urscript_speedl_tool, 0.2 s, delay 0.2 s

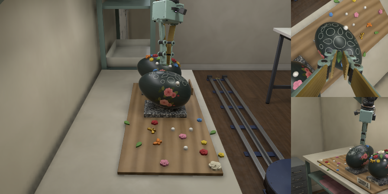R 87 339 1101, -5 96 -29, -72 -23 -65, 16. Base. Camera 1446, 0 43 90, 100 1 0

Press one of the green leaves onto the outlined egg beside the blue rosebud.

speedl(in_tool([0.000, -0.002, 0.001, 0.00, 0.00, 0.00]), a=5)
rq_move(239)
set_base([0.000, 0.000, 0.00])
